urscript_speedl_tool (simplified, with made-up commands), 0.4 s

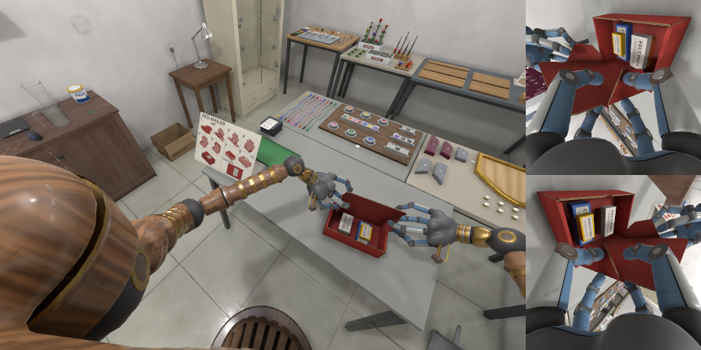R 533 738 378, -58 61 54, -5 -69 72, 56, tips 0 -37 179, 38 0 179, 0 38 179, -38 0 179. L 336 736 479, 78 61 -14, -61 69 -39, 56, tips 0 38 179, 37 0 179, 0 -38 179, -38 -2 178. Base. Camera 932, 0 77 64, 100 0 0

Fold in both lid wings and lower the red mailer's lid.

right: speedl(in_tool([0.016, -0.088, 0.031, -0.19, -0.12, -0.27]), a=5)
right: rq_move(182)
right: set_thumb([0.000, 0.000, 0.000])
right: set_index([0.000, 0.000, 0.000])
right: set_middle([0.000, 0.000, 0.000])
right: set_ring([0.000, 0.000, 0.000])
left: speedl(in_tool([0.016, 0.088, 0.030, 0.19, -0.13, 0.27]), a=5)
left: rq_move(183)
left: set_thumb([0.000, 0.000, -0.003])
left: set_index([0.000, 0.000, 0.000])
left: set_middle([0.000, 0.000, 0.000])
left: set_ring([0.000, 0.006, 0.000])
set_base([0.000, 0.000, 0.000])
